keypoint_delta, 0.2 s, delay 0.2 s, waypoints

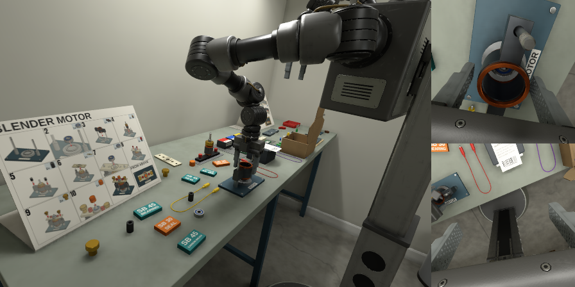R 342 18 1052, 0 100 0, 73 0 69, 110. L 159 375 844, 0 100 0, 81 0 -58, 71. Base. Camera 447, 4 32 95, 99 -11 0

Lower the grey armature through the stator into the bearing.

R500500500 L480440530500500500500500500 B500500500
